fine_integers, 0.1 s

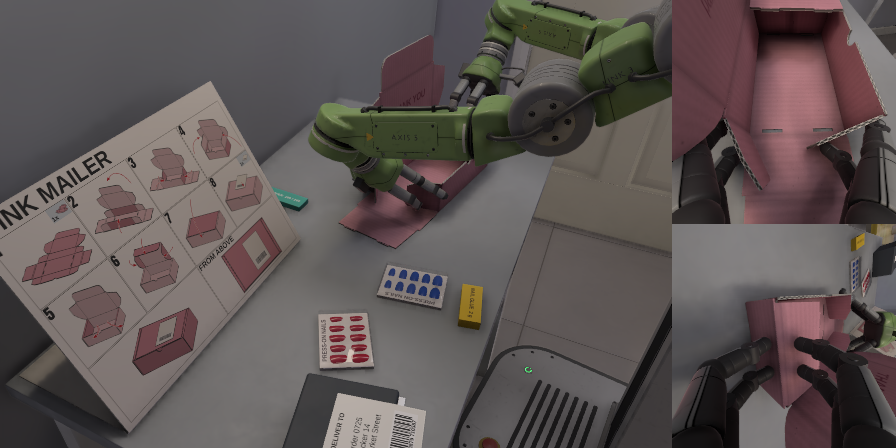R 408 -128 70, -1 68 -73, 9 73 68, 24, tips 19 -21 146, 18 19 145, -18 23 146, -18 -20 145. L 440 92 28, -7 -68 -73, -100 9 1, 126, tips 19 93 137, 18 -57 147, -18 -47 148, -18 52 146. Base. Camera 33 893 612, 45 -66 -60, -83 -56 0
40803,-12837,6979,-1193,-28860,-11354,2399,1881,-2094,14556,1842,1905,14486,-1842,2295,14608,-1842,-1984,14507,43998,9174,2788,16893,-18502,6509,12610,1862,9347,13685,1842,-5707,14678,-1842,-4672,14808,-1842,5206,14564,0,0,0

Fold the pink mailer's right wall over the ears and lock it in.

40849,-12462,6458,-1072,-29627,-9432,1966,1883,-1766,14480,1842,1675,14471,-1842,1578,14403,-1842,-1634,14375,43390,8707,1370,16871,-18515,6625,11919,2055,9004,13920,1842,-4939,14773,-1742,-4455,14889,-1842,4641,14731,0,21,4
